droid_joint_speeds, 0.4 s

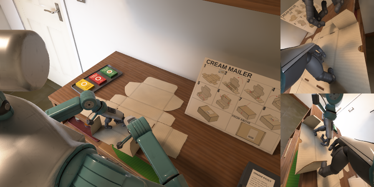R joints 29 37 -50 124 29 -65 9, 404 -83 74, 18 -1 -98, 62 78 11, 30, tips 16 16 107, 16 78 108, 6 44 74. L joints 24 15 -38 98 31 -68 -11, 442 39 0, 0 0 -100, -63 77 -1, 30, tips 16 -16 107, 16 -78 108, 6 -44 74. Torso joints 373. Base. Camera -75 -425 847, 63 39 -68, 50 -86 -3

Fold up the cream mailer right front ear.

[0.26, 0.22, 0.11, -0.24, 0.67, 0.18, -0.49, 0.69, 0.000, 0.000, 0.000, 0.000, 0.000, 0.000, 0.000, 0.000, 0.000, 0.22, -0.07, 0.05, -0.17, 0.11, -0.08, -0.06, 0.69, -0.004, -0.003, -0.002, -0.001, 0.003, 0.000, 0.000, 0.000, 0.000, 0.000, 0.000, 0.000, 0.000]
